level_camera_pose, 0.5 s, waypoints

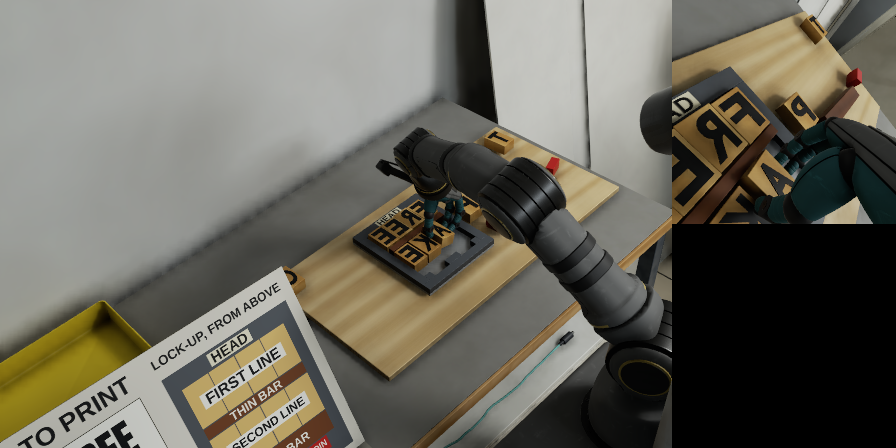R 91 1036 1116, -18 97 -18, 72 26 65, 32, tips 12 17 105, 18 62 106, 3 62 106. Base. Camera 1082, -6 67 74, 100 9 0
R523759529482597482572526565032t500500500i500500500m500500500 B500500500

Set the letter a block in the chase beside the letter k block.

R520756528485597482568524569052t500488500i500511500m500511500
